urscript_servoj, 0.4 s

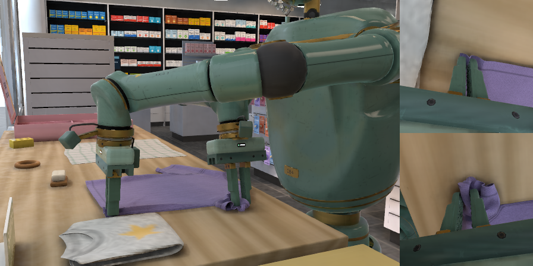R joints 90 -5 -93 92 100 -89 35, 397 157 16, 1 25 -97, 100 -2 1, 13. L joints 98 13 -97 59 115 -93 75, 641 102 15, 6 0 -100, 1 -100 0, 4. Torso joints 224. Base. Camera 781 823 267, -40 -90 -15, -92 40 1
servoj([1.5743, -0.0895, -1.6205, 1.5981, 1.7496, -1.5448, 0.6022]) # right
rq_move(224) # right
servoj([1.7106, 0.2353, -1.6889, 1.0336, 2.0101, -1.6310, 1.3127]) # left
rq_move(245) # left
set_torso([0.224])
set_base([0.000, 0.000, 0.0000])

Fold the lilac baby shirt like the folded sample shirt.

servoj([1.5713, -0.0932, -1.6249, 1.5909, 1.7547, -1.5469, 0.6003]) # right
rq_move(232) # right
servoj([1.7068, 0.2251, -1.6887, 1.0205, 2.0076, -1.6289, 1.3099]) # left
rq_move(243) # left
set_base([0.000, 0.000, -0.0001])
